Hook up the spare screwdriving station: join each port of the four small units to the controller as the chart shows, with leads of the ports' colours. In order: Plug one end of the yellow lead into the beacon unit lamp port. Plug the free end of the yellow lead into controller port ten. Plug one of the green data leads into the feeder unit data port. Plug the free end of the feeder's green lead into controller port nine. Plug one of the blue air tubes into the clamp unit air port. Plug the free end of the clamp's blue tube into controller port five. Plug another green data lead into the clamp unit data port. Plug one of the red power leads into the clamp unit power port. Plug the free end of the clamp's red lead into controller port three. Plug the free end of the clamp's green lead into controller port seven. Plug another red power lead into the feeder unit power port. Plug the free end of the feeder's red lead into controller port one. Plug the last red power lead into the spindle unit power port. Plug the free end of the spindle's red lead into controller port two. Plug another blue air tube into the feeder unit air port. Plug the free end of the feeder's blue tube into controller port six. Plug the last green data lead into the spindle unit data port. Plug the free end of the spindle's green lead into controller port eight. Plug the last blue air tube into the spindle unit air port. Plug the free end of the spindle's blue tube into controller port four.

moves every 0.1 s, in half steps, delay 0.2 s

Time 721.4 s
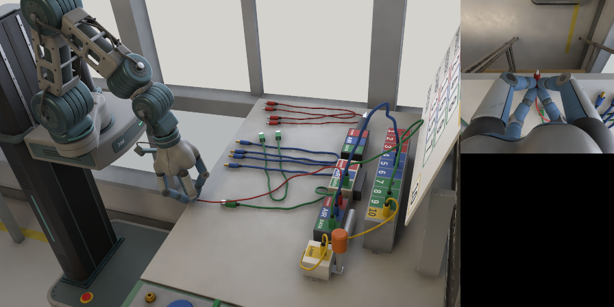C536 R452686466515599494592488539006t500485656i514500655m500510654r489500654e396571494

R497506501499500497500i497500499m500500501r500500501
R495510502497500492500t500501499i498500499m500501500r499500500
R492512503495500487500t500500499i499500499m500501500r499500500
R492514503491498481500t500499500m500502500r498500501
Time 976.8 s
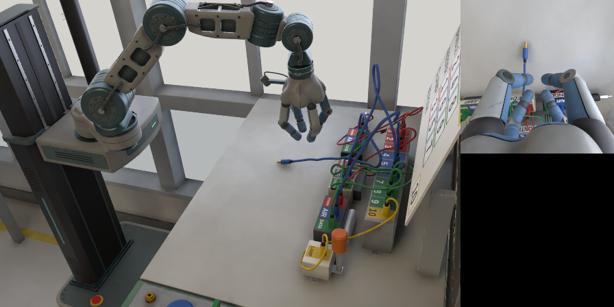C536 R525667494502600498596498529028t500476658i524500658m500524657r476500657e453588502

R476542495
R487522499
R495508497
hold
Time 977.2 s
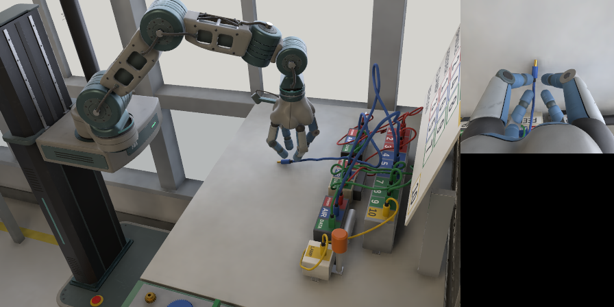C536 R517679492497600501596502529028t500476658i524500658m500524657r476500657e452589499

hold
R497498501496502494500
R497498501492504485500
R493498501487506476500e454480509
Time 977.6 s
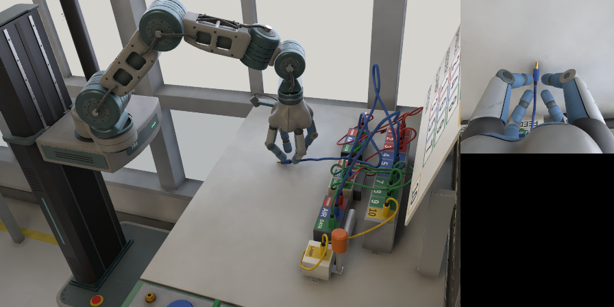C536 R517680492497600501596502529028t500476658i524500658m500524657r476500657e451589499

R493500501483506470500
R491500500481506469500
R493498501483506470500
R493500501487506476500
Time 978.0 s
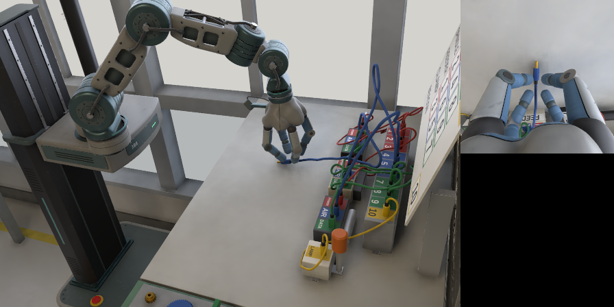C536 R516680492513599492596489525028t500476658i524500658m500524657r476500657e443584501

R494502499491504482500t500506500i495500500m500496500r505500500
R497510501494502490500
R500516500i495500500m500495500r505500500
R500512500t500502499i497500499m500497499r503500499
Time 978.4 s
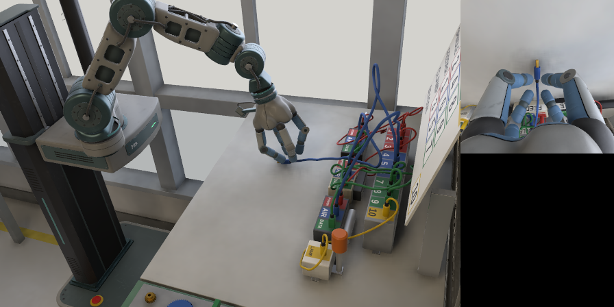C536 R515680492530594481594474524027t500477658i523500658m500523657r477500657e435581504

Ri498500500m500498500r501500500
R500504500i499500500
R500508500
R500510500
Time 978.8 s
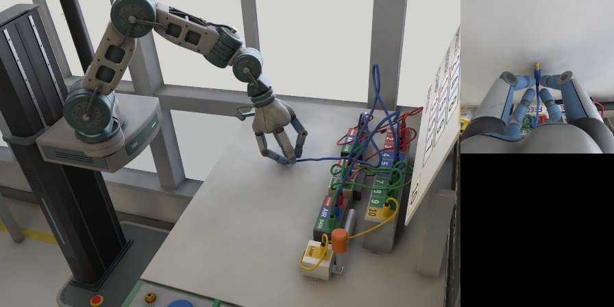C536 R515682492531593480594474524017t500483657i518500657m500519657r482500657e435581504

R499508502
R500508500
R497510501t500499501
R485508508500496500500
